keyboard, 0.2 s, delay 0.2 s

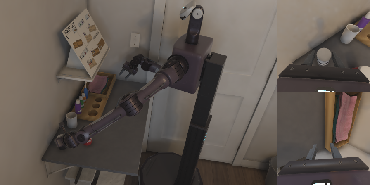R -44 1042 1710, -51 83 21, -85 -53 3, 45. L -366 1088 1051, -48 62 62, 79 0 61, 57. Base. Camera 1160, 4 57 82, 100 -7 0

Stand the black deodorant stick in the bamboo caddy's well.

L> x8
